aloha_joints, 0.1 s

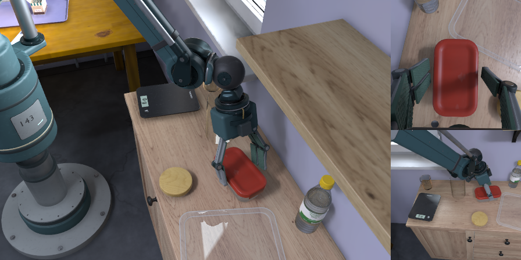R joints -13 39 141 -13 74 42, 923 137 72, 32 -16 -94, -46 -89 -1, 116. Torso joints 166. Camera 1118 -455 896, -35 58 -73, 85 53 2
[-0.228, 0.673, 2.452, -0.234, 1.294, 0.741, 0.71, 0.166]

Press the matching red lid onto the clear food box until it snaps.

[-0.228, 0.672, 2.450, -0.236, 1.296, 0.742, 0.71, 0.166]
